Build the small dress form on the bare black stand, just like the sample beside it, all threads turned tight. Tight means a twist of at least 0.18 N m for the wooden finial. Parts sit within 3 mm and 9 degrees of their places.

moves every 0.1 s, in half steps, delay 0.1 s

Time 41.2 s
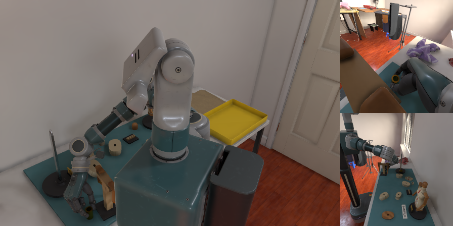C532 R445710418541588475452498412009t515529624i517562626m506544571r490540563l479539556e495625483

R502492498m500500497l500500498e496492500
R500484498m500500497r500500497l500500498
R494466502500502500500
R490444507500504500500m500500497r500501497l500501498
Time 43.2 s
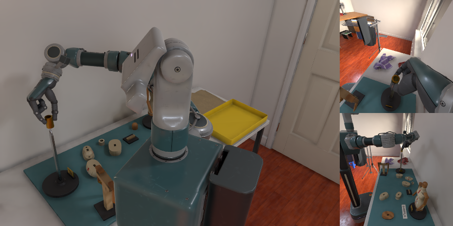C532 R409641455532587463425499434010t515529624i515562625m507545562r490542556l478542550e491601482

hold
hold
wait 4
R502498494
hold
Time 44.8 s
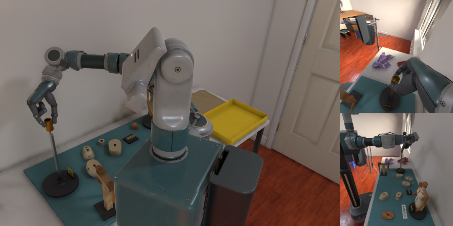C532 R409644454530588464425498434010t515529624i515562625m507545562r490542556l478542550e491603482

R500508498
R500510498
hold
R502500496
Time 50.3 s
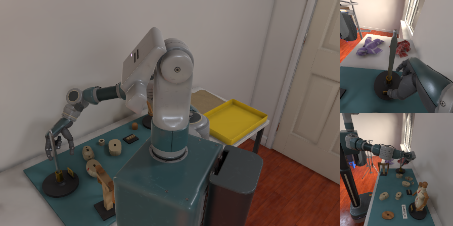C532 R412686466517589457408499461043t515507625i515587626m506543574r490540566l479539559e502621486

R564478604502572500500
R580484593502572500500
R599490580500572500500
R612494573500572500500
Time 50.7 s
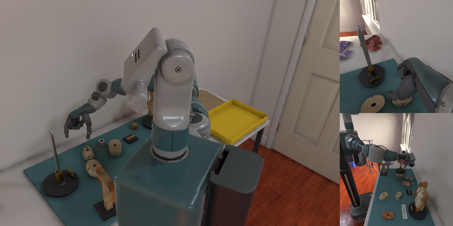C532 R426681491490589455402499519047t515505625i515589626m506543574r490540566l479539559e534616489

R622502562500570498500
R627506552500568498500
R631508544500566498500e626510442
R634512538500566498500e616516435
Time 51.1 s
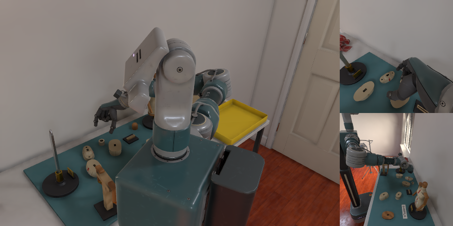C532 R451681505470589465423500564047t515505625i515589626m506543574r490540566l479539559e563616480

R634514534500566500500e605518430
R634514534500564500500e595516426
R634518534500564498500e585520423
R632520534500566500500e573528422
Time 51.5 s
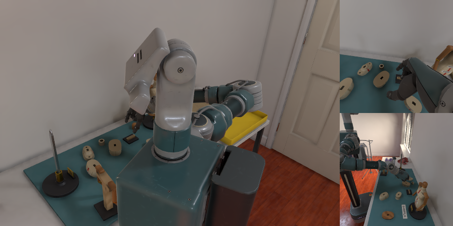C532 R476684512459589480456500590047t515505625i515589626m506543574r490540566l479539559e580619468

R630522534500568500500e559536426
R630526534498568498500e546540431
R628530534498568498500e534544438
R626534534500570500500
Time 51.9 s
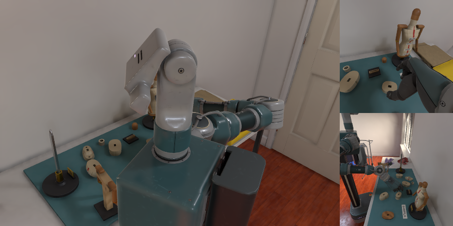C532 R507689521455589503509501600047t515505625i515589626m506543574r490540566l479539559e595629449

R622540534500572500500
R616542533500572498500
R600548528498566498500
R579548523498558498500
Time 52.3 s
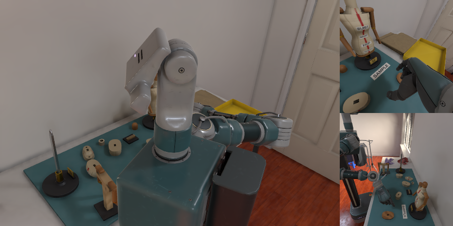C532 R530696528461589522552501586047t515505625i515589626m506543574r490540566l479539559e597636442

R549544515500544498500e484538507
R522534507500528498500
R506520500500514500500
hold
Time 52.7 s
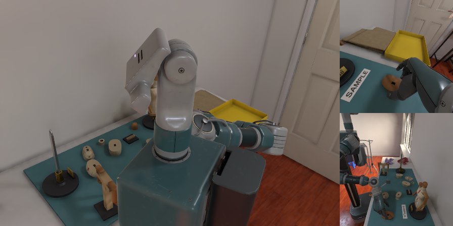C532 R542706532471590534577501563047t515505625i515589626m506543574r490540566l479539559e594644443

hold
hold
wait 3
R496500500
R496500502
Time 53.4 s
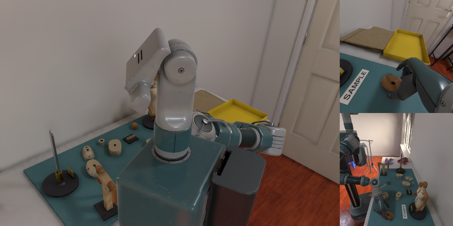C532 R542707532471589534578502563047t515505625i515589626m506543574r490540566l479539559e593644443

hold
hold
hold
R498512498i500501500
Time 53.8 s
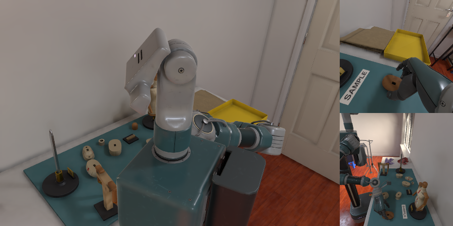C532 R542707533471589534578502563047t515505625i515589626m506543574r490540566l479539559e593644443

R498528498t500504500i500497500m500500499
R498534498500500498500t500501500i500499500m500501500
R496532498t500502500
R496524500t500507500i500493500m500500499r500500499l500501499
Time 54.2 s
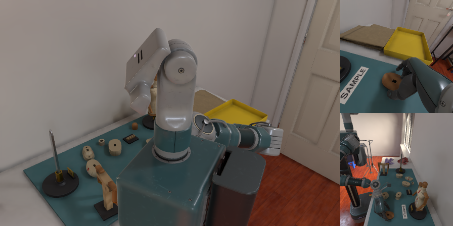C532 R542713533471590534578501563044t515507625i515588626m506544574r490540566l479539559e592646444

R498514500t500501500i499500500m500499500r500500501l500501500
R498506498t500506500i500494500m500499499r500500499
Rt500498500i500502500m500500501r500500501
Rt500497500i500502500
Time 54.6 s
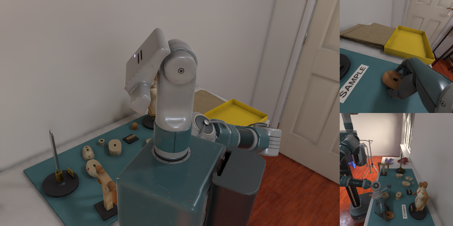C532 R541715533471589534577501563039t515510625i516584626m506543574r490540566l478540559e591647444

Ri500503499
Rt499501500i499499500
R500502498t499504500i499496500
hold
Ri500496500
hold
Rt500504500i500496500
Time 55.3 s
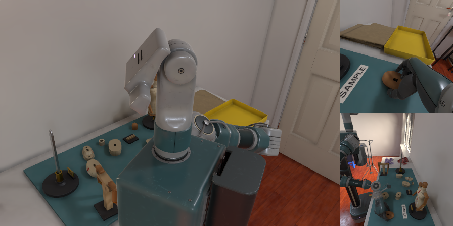C532 R541715533471590534578501563038t516510625i515583626m506544575r490540566l479540559e591646444

Ri500496500
hold
Rt499504500i500496500
hold
Ri500496500
Ri500496500
Rt499504500i500501500
hold
Rt499500500i500499500
Rt499506499i500493499m500500499r500500499
R500502500t500511499i501488499m500500497r500500497l500500497
Rt500515498i501485498l501500497
Rm500500497r500500497
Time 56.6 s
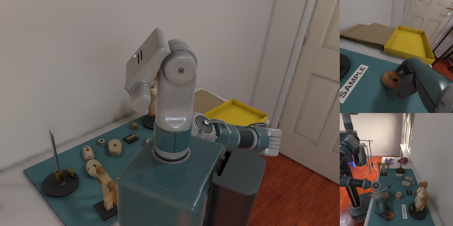C532 R541715533471590534578501563034t516513625i515579625m506544573r490540565l478540558e591646444

Rt500517498i501486498m500500497r500500497l501501498
R500500498m500500497r500500497l500500498
R500492498m500500497r500500497l500500498
R498482498500498500500m500500497r500500497l500500498
R490470493500486500500
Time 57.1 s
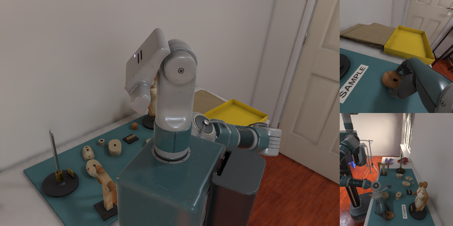C532 R542714533471590534578501563033t515514625i515579625m506544568r490540560l479540554e592646444

R479460487500472500500m500500497r500501497l500501498
R453444475500454500500
R428430463500438500500t502516498m500500497l500501498
R413424454500430500500
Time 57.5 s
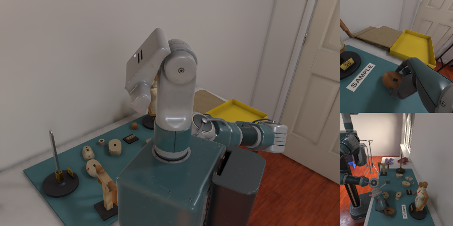C532 R535704529464590525559501580033t515514625i515579625m506544565r490541557l478541552e596636442

R405424452500428500500m500501498r500501499l500501499
R399424450502426500500e503430518
R395426447500426500500
R395428447500428502500r499502499
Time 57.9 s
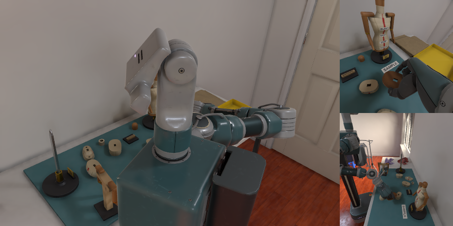C532 R515688518456590504511501599033t515514625i515579625m506545563r490542556l478542551e598621445

R391428445500428502500
R391430445500428502500
R389432445500428500500e458470555
R389434445500430500500e452504559
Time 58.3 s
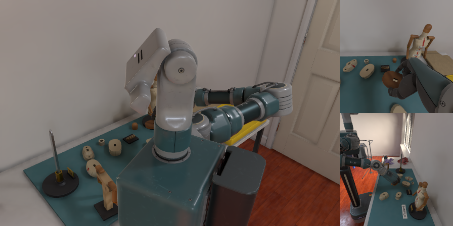C532 R492673506460590481460501592033t516514625i515579625m506545563r490543556l478542551e591608456

R387434441500428502500e442524566
R386440437498428502500
R384442437500428500500
R384450435500428500500
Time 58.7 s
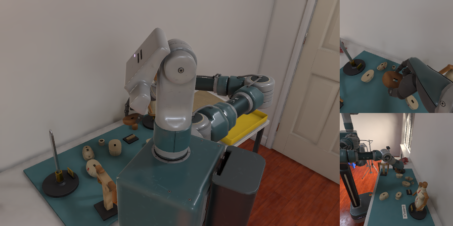C532 R472662495471589465424501565033t516514625i515579625m506545563r490543556l478542551e581611467

R384452431500428500500
R386458429500428500500
R386462427500428500500
R386466427500428502500
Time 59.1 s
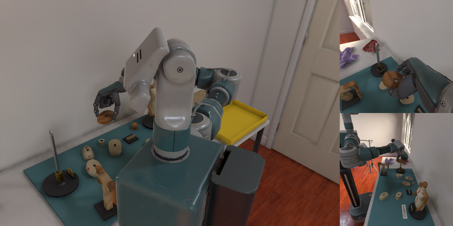C532 R449652481493589455402501518033t516514625i515579625m506545563r490543556l478542551e556614483

R387468425500428502500
R389474423500428500500
R393480423500430500500
R408490432500436500500
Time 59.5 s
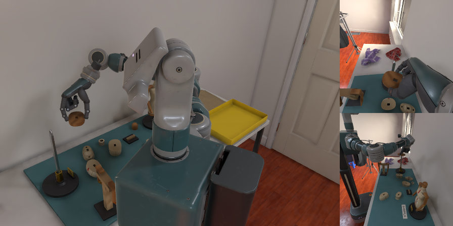C532 R423645464519589458409501459033t516514625i515579625m506545563r490543556l478542551e509615488

R427498445500444500500
R454508465500458502500
R477514481500472502500
R495512492
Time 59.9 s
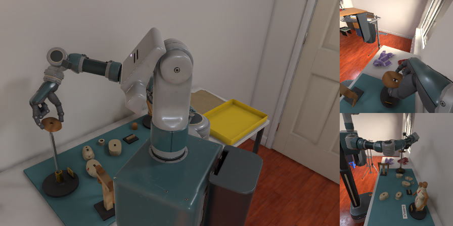C532 R409646455533589468429500429033t516514625i515579625m506545563r490543556l478542551e488616481

R500504496502496500500e490484497
hold
hold
hold
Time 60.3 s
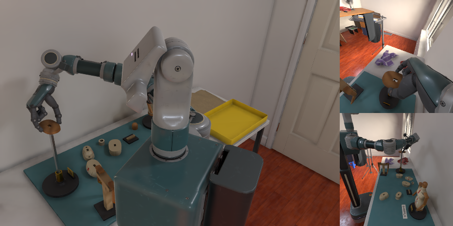C532 R409647455534589469432500427033t516514625i515579625m506545563r490543556l478542551e487613481

hold
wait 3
R502498496
R504498496
hold
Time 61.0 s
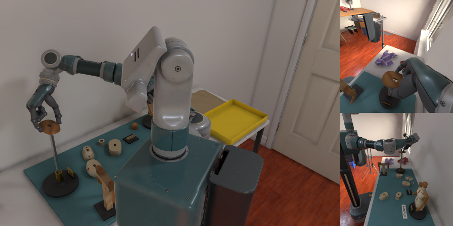C532 R409647455534589469432501427033t516514625i515579625m506545563r490543556l478542551e487613481

R502498496
hold
hold
R500502494502500498500
R501504492
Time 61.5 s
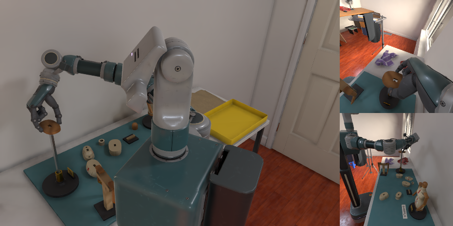C532 R409647455534589469432501427033t516514625i515579625m506545563r490543556l478542551e487613481

R501506492502502498500
R502506496
R502506498
R500506496
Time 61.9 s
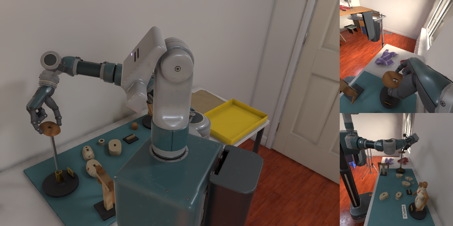C532 R409649454535589470431502427033t516514625i515579625m506545563r490543556l478542551e487614481

R500508496
R500510496
hold
R502502496
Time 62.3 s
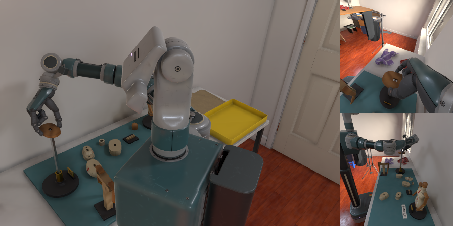C532 R409651454535589470431502427033t516514625i515579625m506545563r490543556l478542551e487615481

hold
hold
hold
R502506498500498500500
R502512498
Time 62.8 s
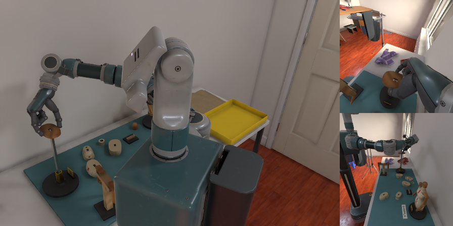C532 R409651454535589470431502427033t516514625i515579625m506545563r490543556l478542551e487615481

R500522498
R500532498
R502554496
R502576496e502530498
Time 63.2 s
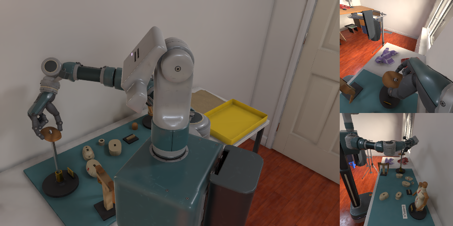C532 R409655454535589470432502427033t516514625i515579625m506545563r490543556l478542551e487617481

R500592498e494532496
R500600498
R500602496
R502602496
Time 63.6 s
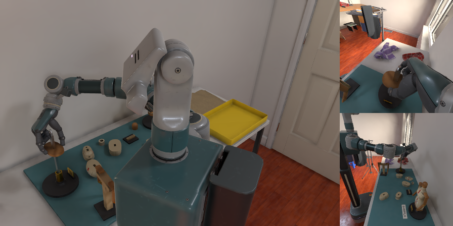C532 R409677454535589470432502427033t516514625i515579625m506545563r490543556l478542551e486627480

R502590496
R502576496
R500552496e487518489
R500534496e491510491
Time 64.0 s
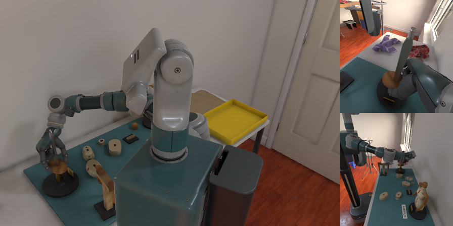C532 R409695454535589470432502427033t516514625i515579625m506545563r490543556l478542551e485634477

R502514498
hold
hold
hold
hold
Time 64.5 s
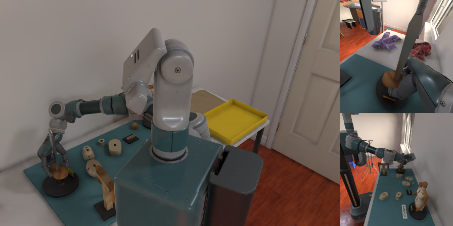C532 R409698454535589471432502427033t516514625i515579625m506545563r490543556l478542551e484635477

Rt501508499i500493499
Rt501500500i500499500
Rt500499500i500501500
Rt500498500i501501500
Rt499498500i500502500
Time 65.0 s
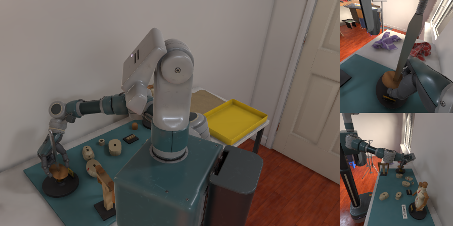C532 R409698454535589471432502427036t516512625i515580625m506545563r490543556l478542551e484635477

Rt500498500i500503500
Rt500493500i500508500m500499504r500498504l500499503
Rt500493500m500499506r500499504
Rt499495500i500505500m500500507r500498507l501498506
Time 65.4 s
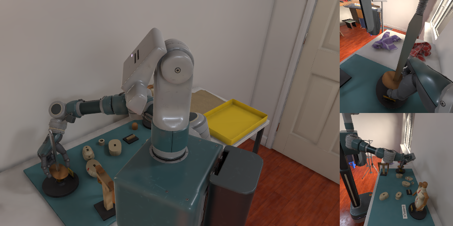C532 R409698454535589470432502427045t516506625i515587625m506544566r490542559l478541553e484635477

Rm500500506r500500504l501499503
R498486500502506502500m500500505r500500504l500500502
R494466504504514504500m500500504r500500502l500500502
R481446517507530508500r500500502
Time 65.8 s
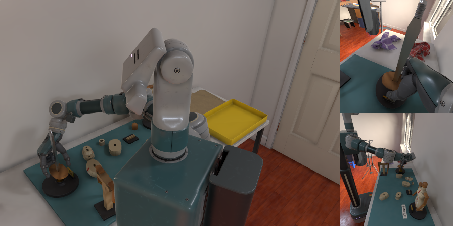C532 R408695455532590470429502430047t515504625i515589625m506544573r490541564l478540557e487634478

R466438530513548511500m500500501r500500502
R466446536517560511500l501500501
R478462529519566509500r500499501e558458528
R497480518519566509500e562458526
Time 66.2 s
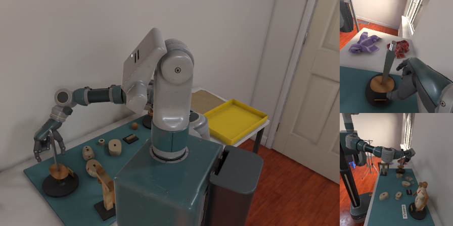C532 R402685461517594471409503458047t515504625i515589625m506544574r490541565l478540558e494628483

R514494507518564507500l500499501e559458522
R522506499516562505500e549464515
R526512496514558501500e538486508
R528514494514556499500e530514504
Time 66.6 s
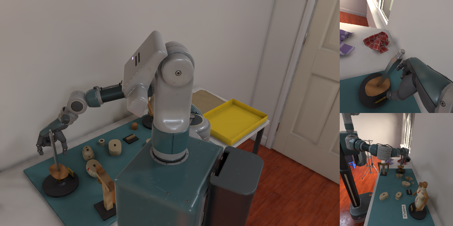C532 R405685463500598480400502507047t515504625i515589625m506544574r490540566l478539559e508619488

R536522494516560497500e526534502
R542526495518566497500e512534499
R544530497518564495500e492524496
R540538497518558493500
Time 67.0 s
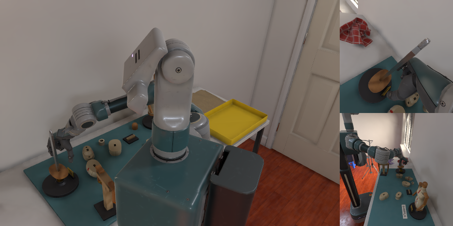C532 R413691463497600492413501549047t515504625i515589625m506544574r490540566l478539559e510625488

R528542496514544493500
R516542495508528497500
R506528498504514498500
R502512498
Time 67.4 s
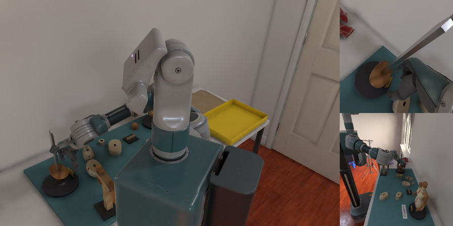C532 R417699463499600500427500568047t515504625i515589625m506544574r490540566l478539559e506629486

R502502498
hold
hold
R500520498500498498500i500498500
R502540498t500503500i500494500
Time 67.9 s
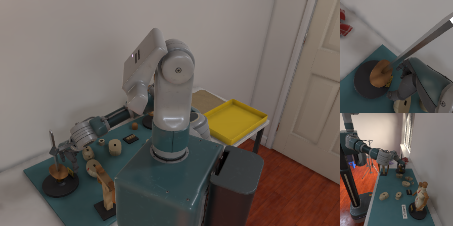C532 R417700463500600500427500568047t515504625i515589625m506544574r490540566l478539559e506630486

R502542498500498498500
R502528498t500503500i500495500
R500514498t500503500i500495500
Rt500503500i500495500
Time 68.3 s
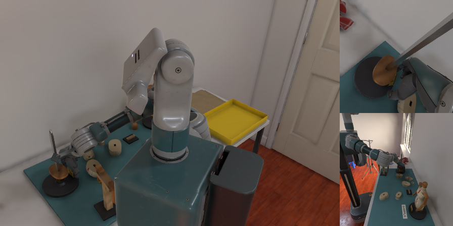C532 R418707463501600500426501567042t515507625i515583625m506544574r490540566l478539559e505633485

Rt500503500i500495500
Rt500503500i500495500
Rt500503500i500495500
Rt500504500i500495500
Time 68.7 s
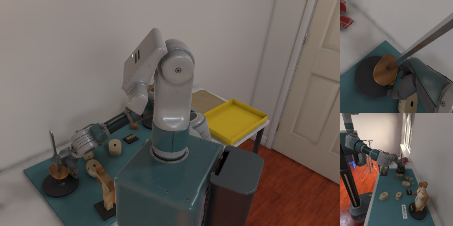C532 R418708463501600500426501567036t515510625i515577625m506544574r490540566l478539559e505633485

Rt500504500i500495500
Rt500504500i500495500
Rt500505500i499500500
Rt500505500i500501500
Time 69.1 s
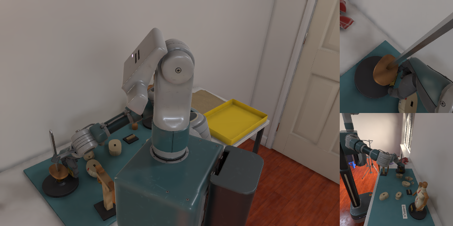C532 R418708463501600500426501567028t515515625i515572626m506544574r490540566l478539559e505633485

Rt500505500
Rt500505500
Rt500505500
Rt500505500
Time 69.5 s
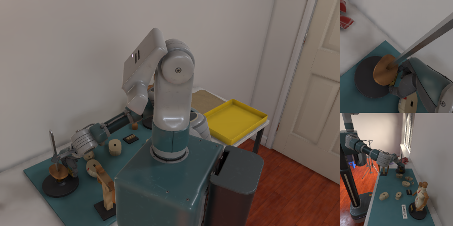C532 R418708463501600500426501567024t515520625i515574626m506544574r490540566l478539559e505633485

Rt500503499i500495499
Rt501507498i501489498m500500498r500500498l501500498
R502492498t501513497i502484497m500500497r500500497
R502486496t501514497m500500497l501501497
R500480496t501515497i501486497m500500497r500500497
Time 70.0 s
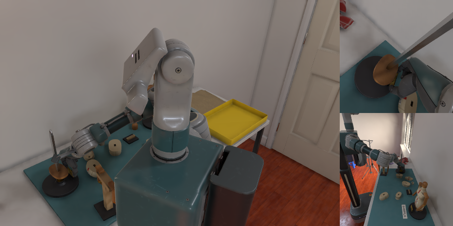C532 R418707463501600500426501567021t515522624i516572625m506544572r490540564l479539558e505633485

R502476498500502500500m500500497r500500497l501501498e502484504
R512468507500512500500m500500497l500500498
R525460520500524500500m500500497r500500497l500500498
R551454547500542500500
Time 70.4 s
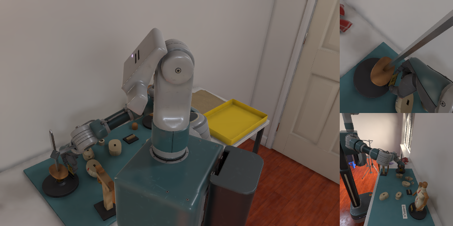C532 R419701464501600500430501571021t515522624i515572625m506544568r490540561l479540555e507630486

R576454573502558500500m500500497r500501497l500501498
R589464590502566500500e560478510
R588476596500568498500m500500497r500501498l500501498e558478508
R584488603500570498500e550488503
